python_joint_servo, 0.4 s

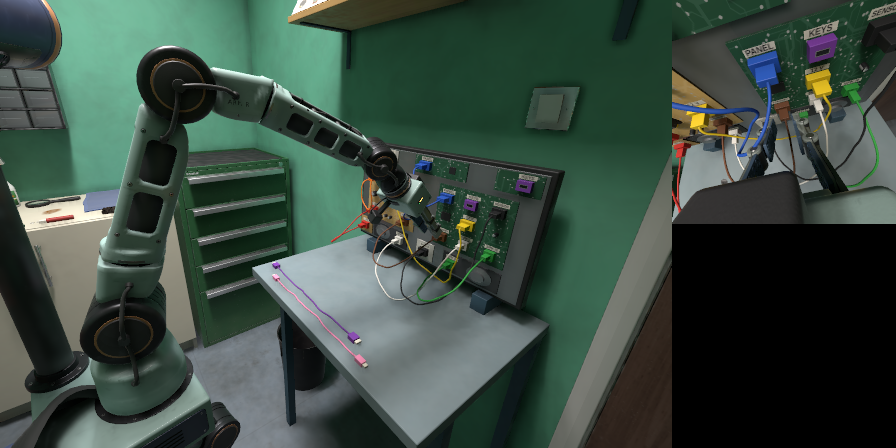R joints 17 15 0 100 20 20 -25, 666 -160 192, 72 -10 -69, -13 -99 0, 29. Torso joints 147. Base. Camera -14 -516 488, 65 67 -37, 72 -69 2
arm.servo_j([0.290, 0.255, -0.008, 1.751, 0.352, 0.355, -0.443])
arm.gripper.move(0.029)
torso.move(0.147)
base.move(0.000, 0.000, 0.000)

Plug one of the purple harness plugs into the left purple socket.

arm.servo_j([0.296, 0.069, 0.027, 1.903, 0.414, 0.416, -0.544])
